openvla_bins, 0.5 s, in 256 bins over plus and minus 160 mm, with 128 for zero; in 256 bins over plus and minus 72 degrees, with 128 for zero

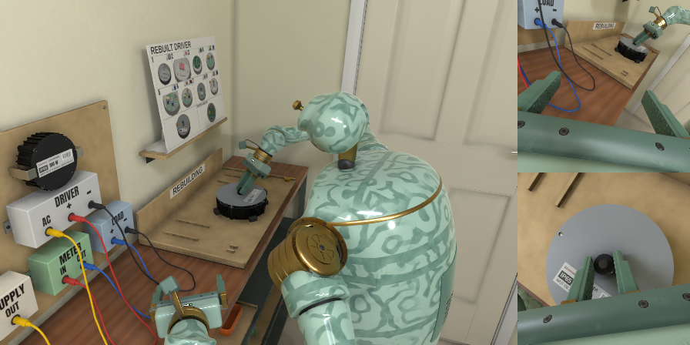R -60 57 1327, -55 83 11, -41 -38 83, 27. L -141 233 778, -16 -22 96, 98 -14 13, 110. Base. Camera 677, 3 -92 -40

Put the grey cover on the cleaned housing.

128 136 131 128 128 128 34 128 128 128 128 128 128 255 128 128 128
